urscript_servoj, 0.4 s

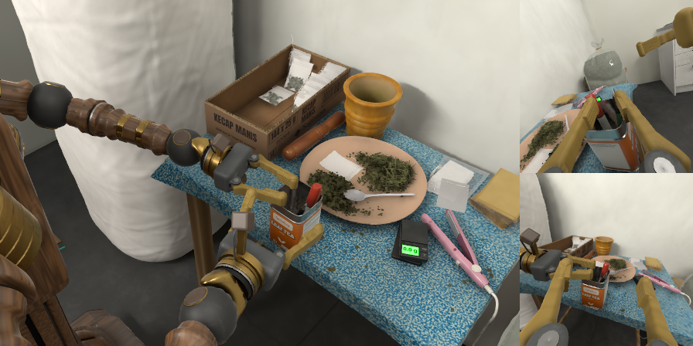R joints 107 118 50 138 -56 11 -48, 391 -379 189, 96 27 -9, 25 -95 -17, 100. L joints 58 -8 101 66 126 5 -77, 477 -309 135, 25 -97 -4, -96 -25 -8, 28. Torso joints 287. Camera -7 -707 768, 53 50 -69, 69 -72 1
servoj([1.8681, 2.0574, 0.8640, 2.4077, -0.9820, 0.1953, -0.8311]) # right
rq_move(0) # right
servoj([1.0042, -0.1360, 1.7563, 1.1532, 2.2000, 0.0793, -1.3427]) # left
rq_move(185) # left
set_torso([0.287])

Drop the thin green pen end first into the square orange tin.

servoj([1.1986, 0.0510, 1.5459, 1.4414, 2.3028, -0.1146, -1.1816]) # left
rq_move(77) # left
